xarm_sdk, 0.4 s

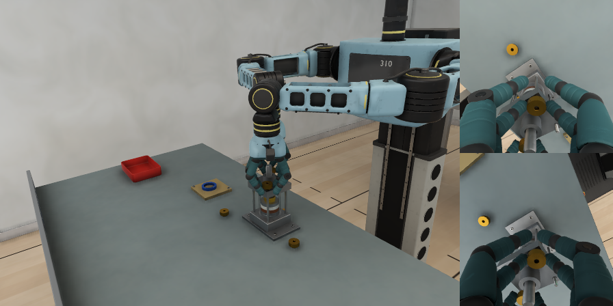R 483 -49 144, 0 0 -100, -85 52 0, 5, tips 19 -13 128, 19 9 128, -19 18 131, -19 -18 131. L 563 42 145, 1 1 -100, 82 -57 0, 19, tips 19 18 131, 19 -17 131, -19 -19 131, -19 20 131. Base. Camera 1025 622 530, -49 -79 -37, -83 55 -6
right.set_servo_cartesian([482.6, -48.5, 144.3, 179.9, 0.2, -121.3])
right.set_gripper_position(40)
right.move_thumb(18.6, -12.5, 128.5)
right.move_index(18.6, 8.9, 127.8)
right.move_middle(-18.6, 17.9, 131.0)
right.move_ring(-18.6, -18.0, 130.6)
left.set_servo_cartesian([562.6, 41.8, 144.7, 179.8, -0.6, 55.3])
left.set_gripper_position(143)
left.move_thumb(18.6, 17.7, 131.1)
left.move_index(18.6, -17.4, 130.9)
left.move_middle(-18.6, -19.4, 131.3)
left.move_ring(-18.6, 19.8, 131.4)
base.move(0.0, 0.0, 0.0)

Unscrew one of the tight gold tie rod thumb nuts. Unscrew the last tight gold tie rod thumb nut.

right.set_servo_cartesian([493.9, -51.2, 144.8, 180.0, 0.2, -85.0])
right.set_gripper_position(41)
right.move_thumb(18.6, -13.9, 129.5)
right.move_index(18.6, 10.7, 128.8)
right.move_middle(-18.6, 9.4, 127.9)
right.move_ring(-18.6, -10.4, 128.5)
left.set_servo_cartesian([551.3, 45.7, 144.4, 179.6, 0.0, 94.2])
left.set_gripper_position(193)
left.move_thumb(18.6, 20.9, 130.8)
left.move_index(18.6, -20.7, 130.7)
left.move_middle(-18.6, -21.7, 130.5)
left.move_ring(-18.6, 21.2, 130.6)
base.move(-0.1, -0.2, 0.0)
